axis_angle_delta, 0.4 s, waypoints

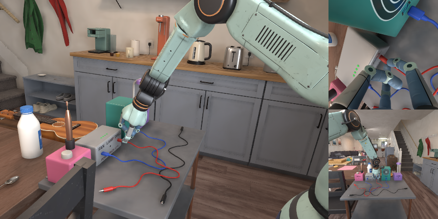R 557 -332 59, 45 -6 -89, -88 11 -46, 25, tips 0 28 102, 7 14 146, -8 15 146. Base. Camera 242 441 471, 19 -92 -34, -97 -23 6

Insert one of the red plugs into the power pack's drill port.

position: -0.5 0.0 -0.5; rotation: -0.26 -0.96 -0.07 1.0; gripper: 0.2; thumb: 0.0 0.0 0.0; index: -1.4 -1.6 -1.0; middle: 1.3 -1.5 -0.9
base: 0.0 0.0 0.0
